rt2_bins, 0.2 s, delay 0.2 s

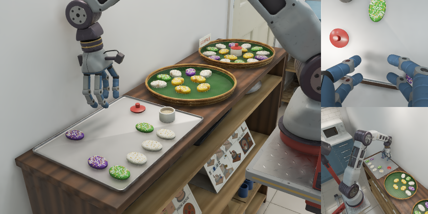R 812 221 80, -13 -3 -99, -22 98 0, 45, tips 18 -30 147, 18 31 146, -18 30 147, -18 -30 146. Camera 139 914 544, 50 -73 -46, -83 -56 -3

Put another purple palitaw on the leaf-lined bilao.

0 128 158 118 128 127 120 164 128 128 128 128 128 128 128 128 128 128 128 128
